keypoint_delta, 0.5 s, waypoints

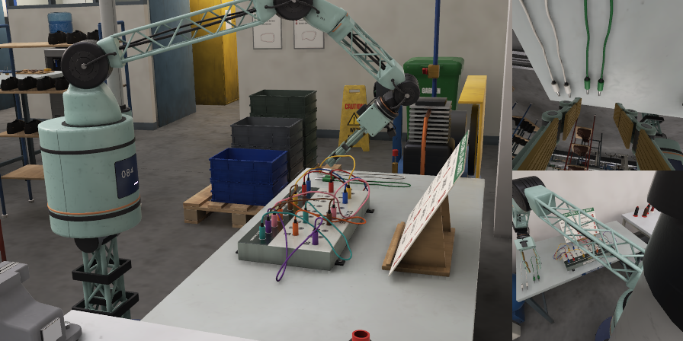R 259 538 2118, -64 71 29, -39 2 -92, 66. Base. Camera 633, -1 26 96, 100 4 0

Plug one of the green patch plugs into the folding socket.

R506538501487490499491488498 B500500500
